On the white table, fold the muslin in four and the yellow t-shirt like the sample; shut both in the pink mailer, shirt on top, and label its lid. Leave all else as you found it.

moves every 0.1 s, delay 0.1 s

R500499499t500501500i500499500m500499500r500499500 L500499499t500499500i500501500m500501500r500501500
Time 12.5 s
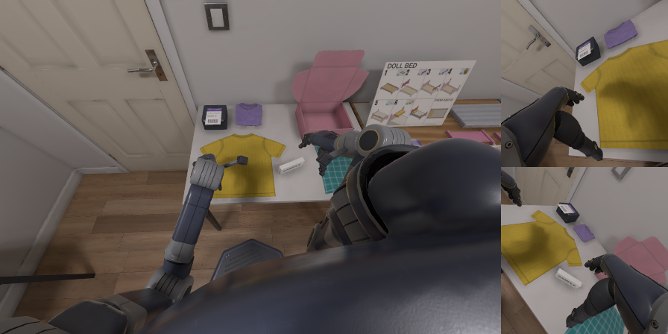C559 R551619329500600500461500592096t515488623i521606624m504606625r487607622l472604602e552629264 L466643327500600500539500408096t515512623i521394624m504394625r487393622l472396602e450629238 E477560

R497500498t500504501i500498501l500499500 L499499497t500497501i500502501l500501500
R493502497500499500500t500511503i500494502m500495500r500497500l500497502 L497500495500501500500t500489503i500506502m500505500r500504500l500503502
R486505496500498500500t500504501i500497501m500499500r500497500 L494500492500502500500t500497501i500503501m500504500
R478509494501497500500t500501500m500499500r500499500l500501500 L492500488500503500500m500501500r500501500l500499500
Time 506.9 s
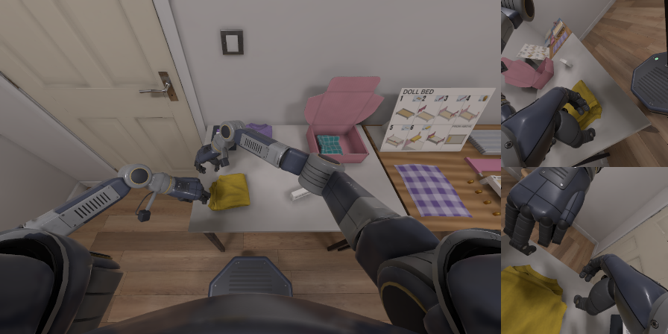C556 R457652350500600500400500497035t515522624i524572625m506572625r490540566l479539560e546594308 L450652316499599514400500498035t515478624i524428625m506428626r490460566l479461559e379585251 E500556

R503500496500499499500 L505500500499499499500
R504501496 L507500500499499499500
R504501497500499499500 L507500501499499499500
R504501496 L506500501499499499500
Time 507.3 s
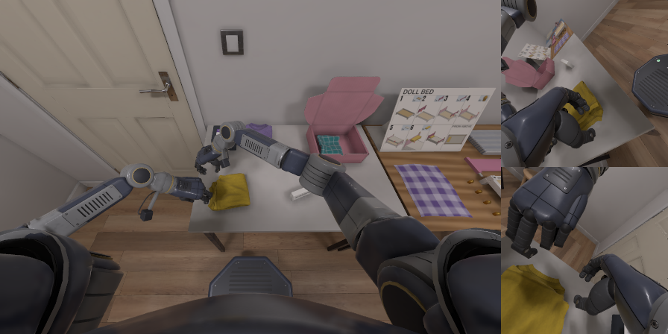C556 R458652349501600500400501496035t515522624i524572625m506572625r490540566l479539560e547595308 L452652316501599513400501497036t515479624i524428625m506427626r490460566l479461559e379586252 E500556

R504501496501499498500t500499500i500501500m500501500 L506500500499499499500i500499500
R504501496 L506501500
R503501496500499499500 L506502500499499499500
R504502496 L506501500499499498500
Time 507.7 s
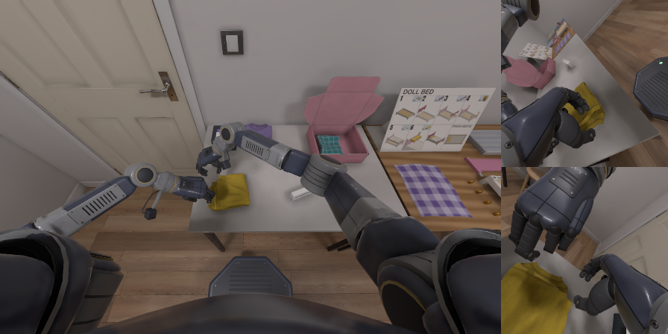C556 R460653347503600500400503495037t515521624i524573625m506573625r490540566l479539560e548595308 L454653317502599511400502496037t515479624i524427625m506427626r490460566l479461559e380587254 E500556

R504502496500499499500 L506501500
R504501496500499498500 L506501500499500499500
R503501496 L506501500499499499500
R503501497500499499500 L506501500499499499500
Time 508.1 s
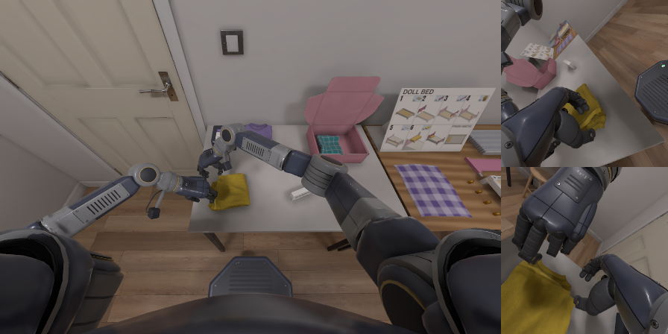C556 R461654346505600500400505493037t515521624i524573625m506573625r490540566l479539560e548595308 L456653317504599510400505495037t515479624i524427625m506427626r490460566l479461559e381589255 E500556

R504502496500499499500 L506501500499499499500
R504502496501499498500 L506501501499499499500
R504502496 L505502501499499498500
R503502497500499499500 L505502500499499498500
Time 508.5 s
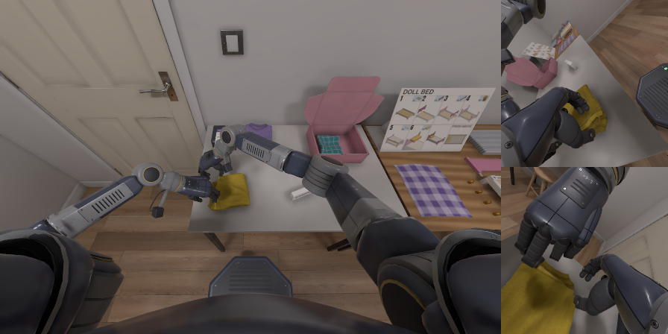C556 R462655345507600501401507492037t515521624i524573625m506573625r490540566l479539560e549596308 L458654318506600508400506493037t515479624i524427625m506427626r490460566l479461559e382590256 E500556

R503503497500499498500 L505502500499499498500
R503502497500499498500 L506503500499499499500
R503502497500499499500 L505503500499499499500
R503503497500499499500 L505503500499499498500
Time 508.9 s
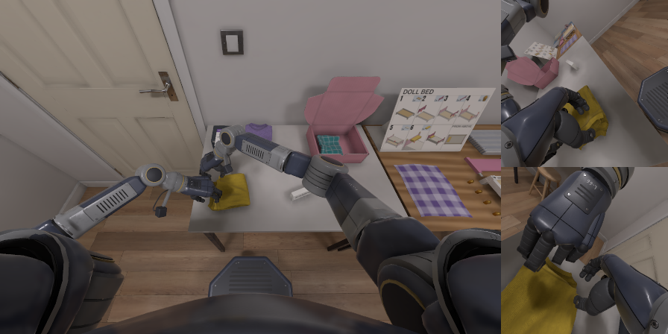C556 R463656344510600501401510490037t515521624i524573625m506573625r490540566l479539560e549596308 L461656318508599506401509492037t515479624i524427625m506427626r490460566l479461559e383592257 E500556

R503503497500498498500 L506502500498499498500
R503503497 L505502500498499499500
R502504498501499499500 L503504500499499499500
R502505498 L503505500499499498500e502502501
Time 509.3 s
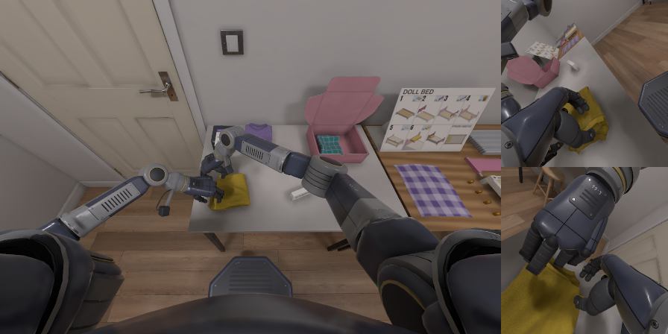C556 R464658343512599501401512488037t515521624i524573625m506573625r490540566l479539560e548596308 L462657318511599504401511490037t515479624i524427625m506427626r490460566l479461559e384594258 E500556

R501504498500500499500 L503504500499499498500
R501504499500499499500 L503504499499499499500
R502505499500499499500 L503505499499499499500
R502504499 L502505499499499499500
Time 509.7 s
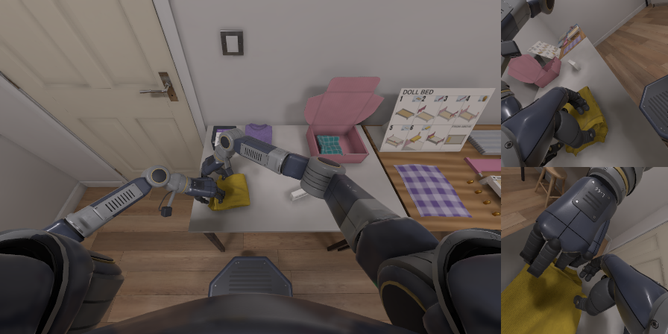C556 R464661343513599502402513487037t515521624i524573625m506573625r490540566l479539560e547596307 L463660318513599502402513488037t515479624i524427625m506427626r490460566l479461559e385595258 E500556

R502504499 L502505499
R501504499 L502505499
R501504499 L502505499
R501504499 L501505499
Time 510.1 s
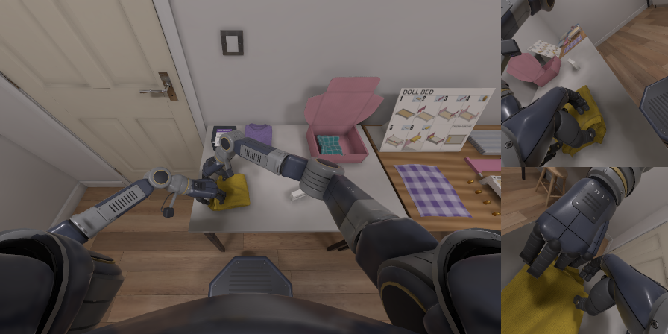C556 R465663343514599501402514487037t515521624i524573625m506573625r490540566l479539560e547597307 L464662318514599502402514487037t515479624i524427625m506427626r490460566l479461559e386597257 E500556

R501504499 L501505499
R501504498 L501505500
R501504498 L501505500
R501505499 L501505499
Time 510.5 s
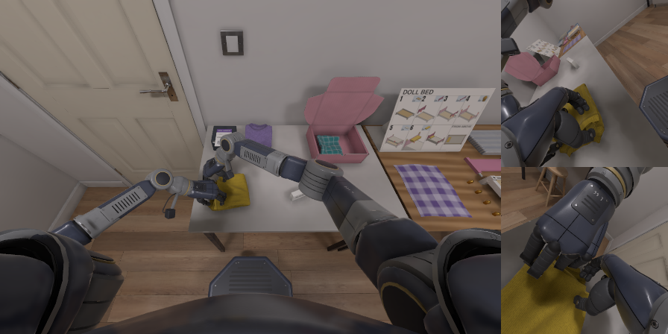C556 R465665343514599501402514487037t515521624i524573625m506573625r490540566l479539560e546598306 L464665318514599502402514487037t515479624i524427625m506427626r490460566l479461559e387598257 E500556

R501504499 L501505499
R501504499 L501505499
R501504499 L501505499
R501503499e499498502 L501504499
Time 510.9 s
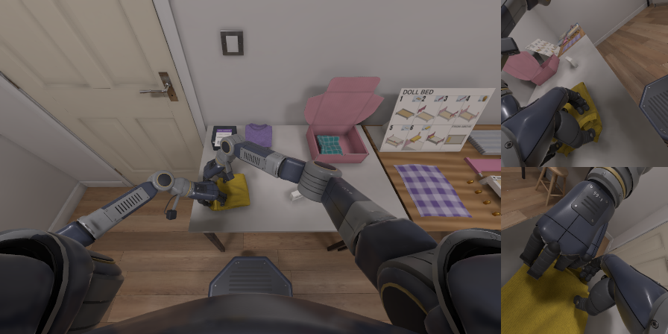C556 R465668343514599501402514487037t515521624i524573625m506573625r490540566l479539560e545598306 L464667318514599502402514487037t515479624i524427625m506427626r490460566l479461559e388600257 E500556

L501502499
R502500500
hold
hold
L501500499
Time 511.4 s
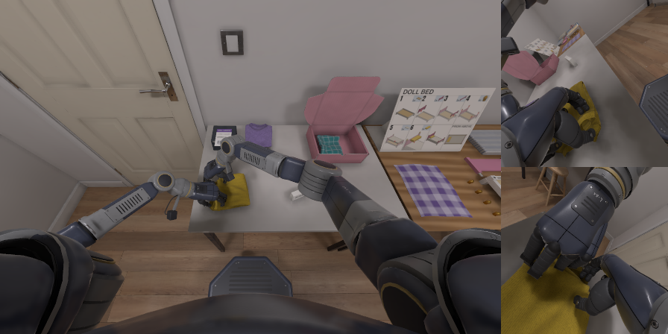C556 R465668343514599502402514487037t515521624i524573625m506573625r490540566l479539560e545598306 L464668318514599502402514487037t515479624i524427625m506427626r490460566l479461559e388600257 E500556

R501501499 L501501499
R501503499 L501501499
R501503499 L501501499
R502503499 L501501499
R502503499t500499500 L501501499
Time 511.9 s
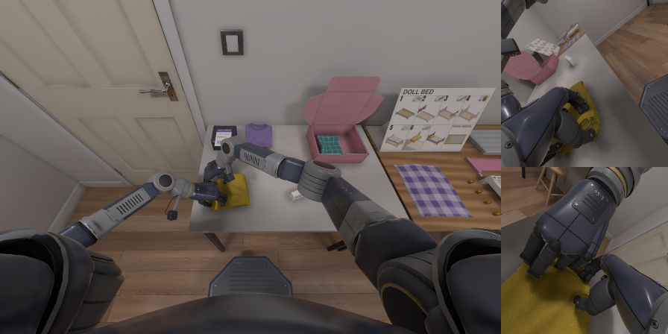C556 R465669343514599501402514487037t515521624i524573625m506573625r490540566l479539560e545598306 L464669318514599502402514487037t515479624i524427625m506427626r490460566l479461559e388600257 E500556

R502503499 L501501499
L501501499
R502502499 L501501499
R502503499 L501501500
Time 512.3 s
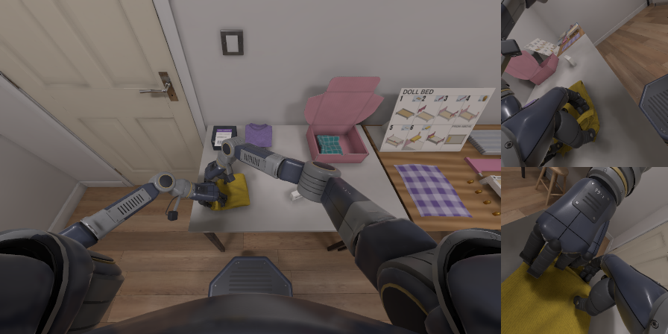C556 R465670343513599502402513487037t515520624i524573625m506573625r490540566l479539560e545599306 L464669318514599502402514487037t515479624i524427625m506427626r490460566l479461559e389601257 E500556

R502503499 L501501500
Rt500500501m500501501 L501501499
R502503499i500501501 L501501499m500499499
Rm500502501
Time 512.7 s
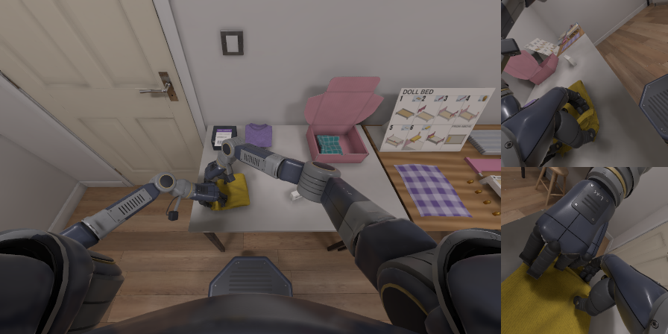C556 R465670343513599502402513487037t515520624i524572625m506572625r490540566l479539560e545599306 L464670319514599502402514487037t515479624i524427625m506427625r490460566l479461559e389601258 E500556

hold
Ri500502500
Lm499499501
hold
Ri500502500 L501501500
R503504499t500500499m500503501
Ri501502500 L501501499m500500501
hold
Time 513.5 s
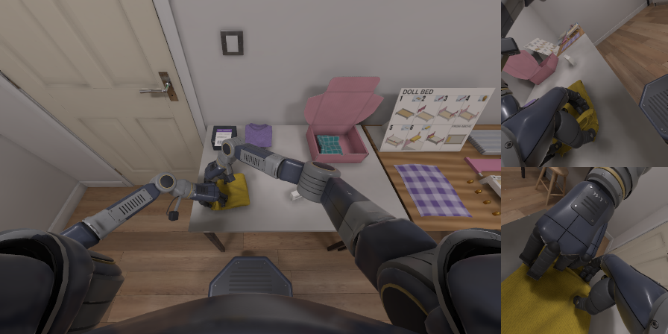C556 R465670344513599502402513487037t515521624i523573625m506573625r490540566l479539560e545599306 L464670319514599502402514487037t515479624i524427625m506427625r490460566l479461559e389601258 E500556

R502503499t500499500i501502500m499503502 L501502500m501500501
Lt500501500
R502504499
Ri500502500m500502501 L501502499t500499500m500501500
R503504500t500507499i499497500m500497500r500500499l500500499 Lt500495499i500502500m500503499r500499499
R504504500500500498500t501515497i499493499m500493498r500500497l500500498 L502502499t501490498i500504499m500505498r500500497l500499498
Rt502525494i498488498m500489497l501500497 L503502500500500499500t501483497i499508499m500508498l501500497
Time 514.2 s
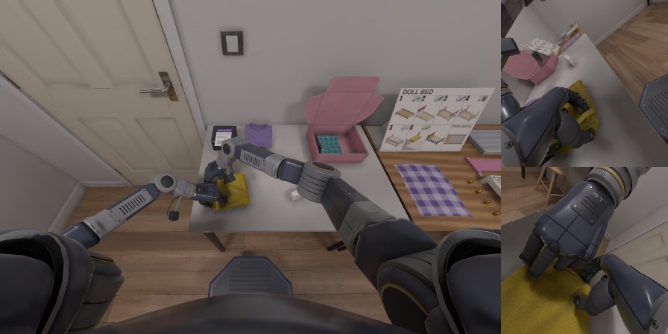C556 R465671344513599502402513487034t515523624i524572625m506571625r490540565l479539559e545599306 L464670319514599502402514487033t515477624i524428625m506429625r490460566l479461559e389601258 E500556

R504503499t503527491i499486497m500487496r500500497 Lt502480495i499510498m499511497r500500497l501500497
R504502499500500499500t502519494r500500497l501501497 L502501499500500499500t502482494i499510498m499510497r500500497l501499498
R503502498500500499500t501509497m500494499r500500497 Lt501489496m500508498r500500497l501500498
R503503498500500498500t500504499i499496499m500497500r500500497l500500498 L501502499t500499500i500503500m500504500r500500497l500500498
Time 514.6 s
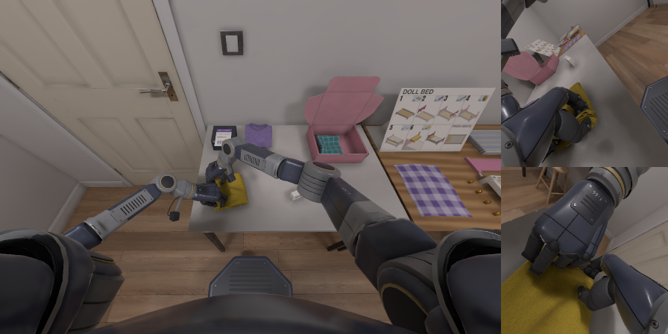C556 R466671344514599502402515487007t517540620i523563623m506561622r490540561l479540555e545599306 L466671319516599502402516487005t517458619i523438623m506438622r490460562l479460556e390602257 E500556

R504503499t500502500i500497500m500497500r500501497l500500498 L502502500500500499500t499502502i500501501m500502501r500500497l500500498
R504503499500500498500t500499501i500498500m500498500l500500498 Lt499503502l500500498
R505503499r500501498l500501498 L502502500500500499500t499503502m500501501r500499497l500499498
R505504499500500498500i500497500m500498500 Lt499503501i501500500r500499498
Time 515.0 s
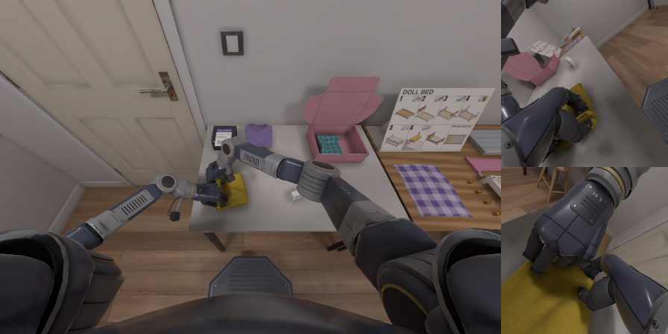C556 R466671344516599502402517487009t516538621i523563624m506561623r490541558l479540553e545598306 L466671319517598502402517487006t516461622i523439624m506440623r490460559l479460553e390603257 E500556

Rt500504500i500496500m500497500r500501499l500501499 L502502499501500499500t499503501m500500501r500498499
R505504499500500498500t500511497i499493499m500494499l500501499 L503502499i501499501l500499501
Rt501515495i499491497m500492497r499501499 L503502500500500499500t500500501i500500501m500500501r499499502l500500502
R505504499501500498500t501516494i499490497m499491497r499501499 L503502500500500499500t501495499i499502500m500502500l500500501
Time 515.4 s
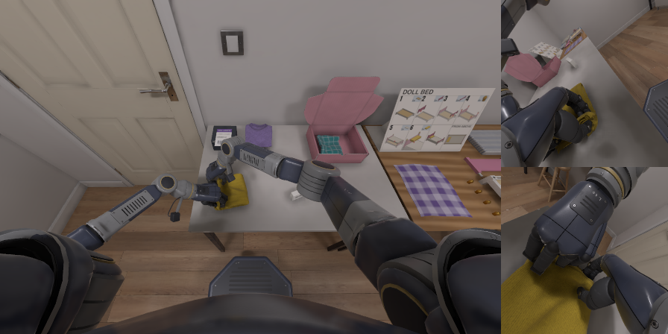C556 R467671344518598502402518487007t516539622i523561625m506560624r490542557l478541551e545598307 L467671319519598503403519487008t515463622i523440624m506441623r490458557l478459552e391604256 E500556

R505504500501500497500t501517494i499490497m499490497 L503502500500500499500t501488496i499506498m500505499r500499500
R505504500500500497500t501517493i498489497r500501499 L503502499500500499500t502485495i499507498m500507498r500499498l500499498
R505504499t502520491i498488496m500489495 L502502500500500498500t502484494i499508498m500507498
R505503499500500498500t502521491i498487496m500488495 L502502500t502481492i499509497m499509497
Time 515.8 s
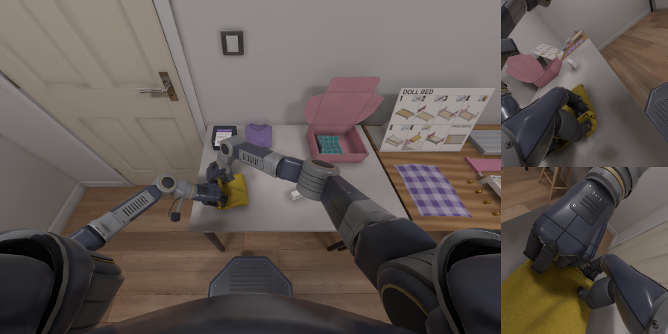C556 R468671344520598503403521488005t516539622i523560625m506558624r490543556l478541551e544597307 L468671319521598503403521487003t516461622i523442624m506443623r490457557l478459552e392605256 E500556

Rt502522490i498487495 Lt502479491i499510496m499510496r500500499
Rt502523490i498486495m499488495 L502502499500500500500t502477490i498511496m499511496
R503504499t502524489m498487494 Lt503476489m500511495
Ri497486495 Lt503475488i498512495r500499499
Rt502525489 Li499513495m500512494
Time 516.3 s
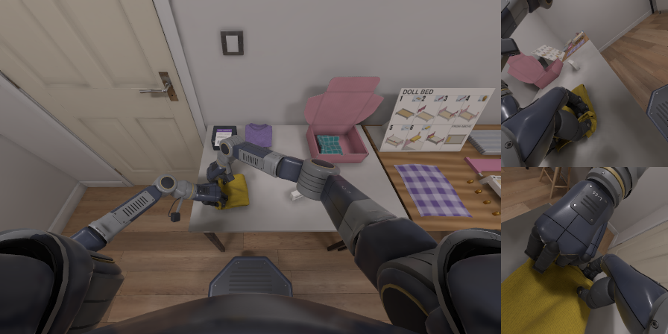C556 R468671344521598503403522488004t517539622i524559625m507558624r490543556l478541551e544597307 L468671319523597503403523487002t516460623i523443624m505445624r490457556l478458551e392605255 E500556

hold
R503504499500500499500i498485494 L501503499i498513495
Rm500487494 Lt502474488
hold
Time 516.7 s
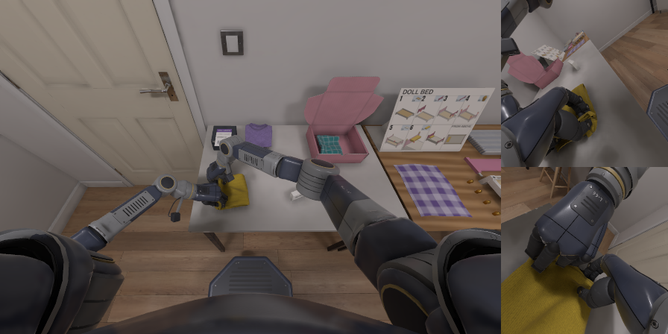C556 R468671344522598503403522487004t516539623i523560625m505557624r490543556l478541551e544597307 L468671319523597503403523487002t517460623i524443625m507445624r490457556l478458551e392606256 E500556

R503503499
hold
Li497514495
hold
Lm498513494
hold
Lt502473487
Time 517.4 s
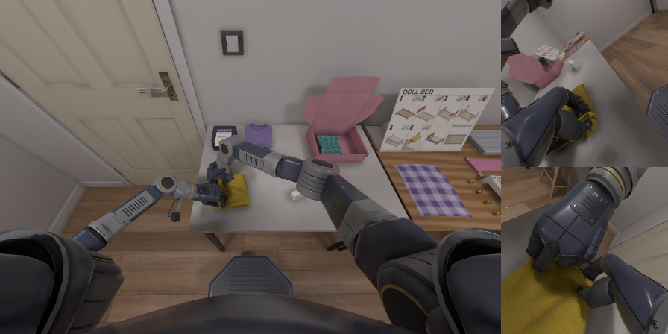C556 R468671344522598503403522488004t516539623i523560625m505557624r490543556l478541551e544597307 L468671319523597503403523487001t516460623i524443625m506445624r490457556l478458551e392605255 E500556

hold
L501503500
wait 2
R503502499t502524489i498485495 L501501499t503474488
R503499499t502523490i498486495m500488494 L501499499t502475489i497512495m500512495
R503496499500500500500t502522490 L501495500500500501500t502476489m500511495
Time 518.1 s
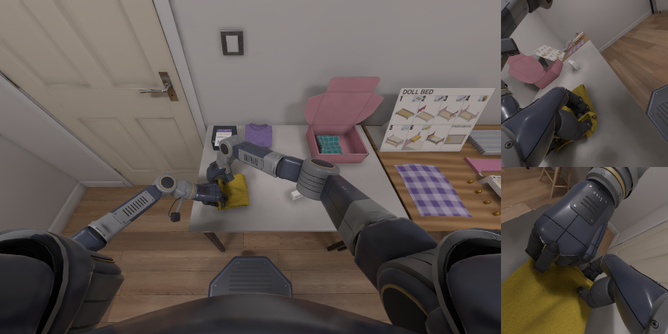C556 R468670344522597503403522488004t516539623i523559625m505557624r490543556l478541551e544597307 L468670319523597503403523487001t516461623i524444625m505445624r490457556l478458551e392605255 E500556

R503492499500500501500m500488495 L502491500500500502500t502476490
R503489499 L502489499
R502488499500500501500t502522491 L502489499500500502500
R502488499500500502500 L503488499
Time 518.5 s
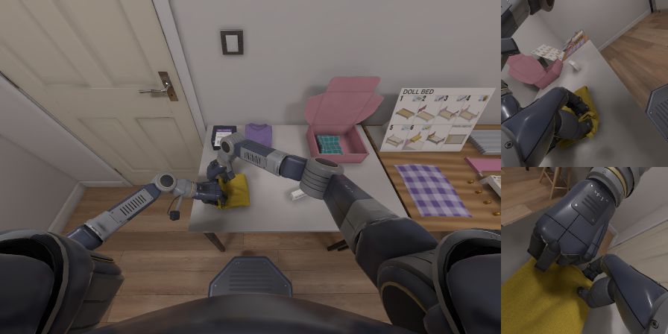C556 R469667344521598503403521488004t516539623i523559625m506557625r490543556l478541551e546597307 L468667319521598503403521487001t516460624i523443625m505445624r490457556l478458551e391604256 E500556

R502488500 L503489499500500502500
R503489500499500502500 L503489499
R503489499 L503489500500500502500t502477490
R504489499500500502500 L504489500
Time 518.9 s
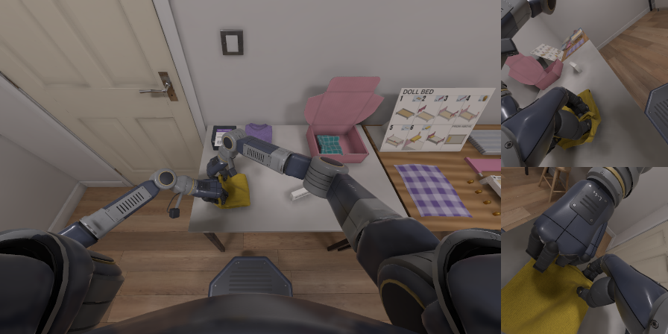C556 R470662344518598502403518487004t516539623i523559625m506557625r490543556l478541551e549596308 L469662319518598502402518487001t516460624i523443625m505445624r490457556l478458551e389601257 E500556

R504490499500500502500 L504489499500500502500e497492509
R503492499 L503491499e497492508
R502494499 L502494499
L502497499
